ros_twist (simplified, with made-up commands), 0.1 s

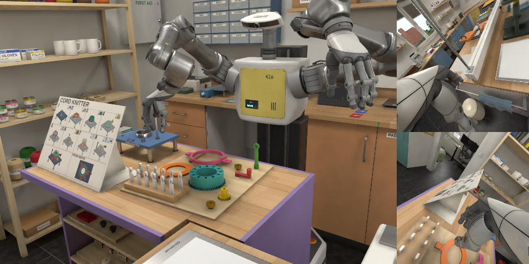R 689 -113 1045, 0 0 -100, -1 -100 0, 31, tips 15 27 134, 25 74 136, 7 74 135, -10 44 72. L 681 465 1195, 0 0 -100, -72 -69 0, 104, tips 9 10 133, 25 -112 135, 7 -113 135, -11 -113 131. Base. Camera 1480 651 1362, -77 -57 -30, -58 81 -5

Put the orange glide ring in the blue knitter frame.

right_twist: {linear: {x: 0.002, y: 0.009, z: -0.197}, angular: {x: 0.02, y: 0.02, z: 0.04}}
right_gripper: {position: 0.031}
right_thumb: {thumb_x: 0.000, thumb_y: 0.000, thumb_z: 0.000}
right_index: {index_x: 0.000, index_y: 0.000, index_z: 0.000}
right_middle: {middle_x: 0.000, middle_y: 0.000, middle_z: 0.000}
right_ring: {ring_x: 0.000, ring_y: 0.000, ring_z: 0.000}
left_twist: {linear: {x: -0.003, y: -0.003, z: 0.003}, angular: {x: 0.00, y: 0.00, z: 0.00}}
left_gripper: {position: 0.104}
left_thumb: {thumb_x: 0.000, thumb_y: 0.000, thumb_z: 0.000}
left_index: {index_x: 0.000, index_y: 0.000, index_z: 0.000}
left_middle: {middle_x: 0.000, middle_y: 0.000, middle_z: 0.000}
left_ring: {ring_x: 0.000, ring_y: 0.000, ring_z: 0.000}
cmd_vel: {linear: {x: 0.000, y: 0.000}, angular: {z: 0.00}}
